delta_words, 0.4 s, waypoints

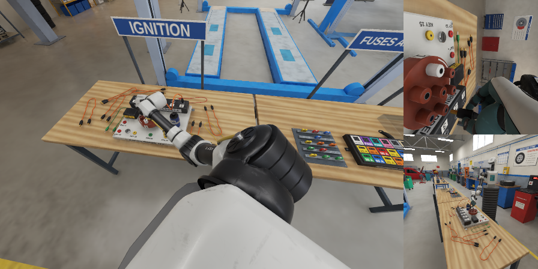R -332 572 619, -9 65 76, -99 0 -12, 4, tips 14 34 124, 17 60 125, 7 46 61, -10 44 55, -22 42 50. Base. Head -52 55. Camera 736, 0 82 57, 100 0 0

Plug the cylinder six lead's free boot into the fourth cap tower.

R right 1 up 1 close 4t502519494i502483494m500500500r500500501l500500500 B500500500
